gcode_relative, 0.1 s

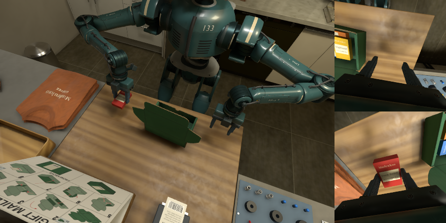R 406 -209 925, 18 1 -98, 0 100 1, 55. L 353 263 927, 9 0 -100, 2 100 1, 68. Base. Camera 785 168 1594, -51 -19 -84, -42 91 5

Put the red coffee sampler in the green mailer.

T1 G91 G1 X-9.7 Y25.3 Z-0.7 A0.0 B0.2 C0.1 S52.2
